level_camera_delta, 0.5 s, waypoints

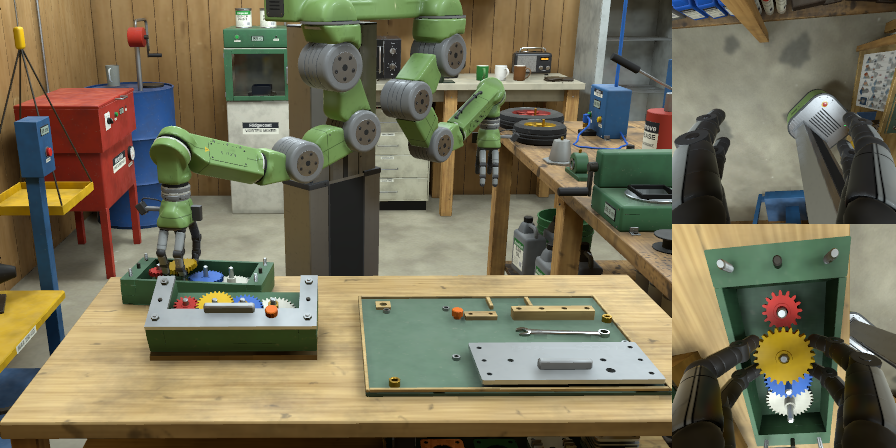R -334 566 1466, -1 100 0, 17 0 99, 52, tips 19 -34 146, 18 34 146, -18 34 146, -18 -34 146. L 456 554 2175, 0 100 0, -9 0 -100, 126, tips 18 74 147, 18 -74 147, -18 -74 147, -18 74 147. Base. Camera 1498, 0 31 95, 100 0 0

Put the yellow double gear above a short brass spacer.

R501502501500525499485t500518496i500472493m500474493r501528492 L501501500500500500500 B500500500
